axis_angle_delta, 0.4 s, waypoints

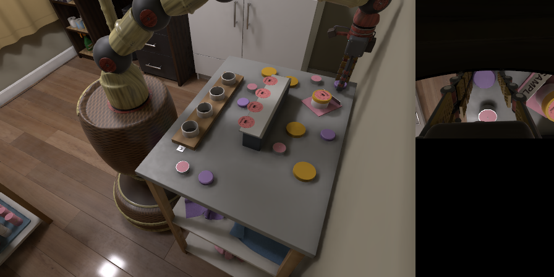R 839 43 26, 1 0 -100, -37 -93 0, 48. Base. Camera 476 -729 601, -12 64 -76, 99 10 -7

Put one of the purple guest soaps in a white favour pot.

position: 0.0 0.0 0.0; gripper: 3.7
base: 0.0 0.0 0.0
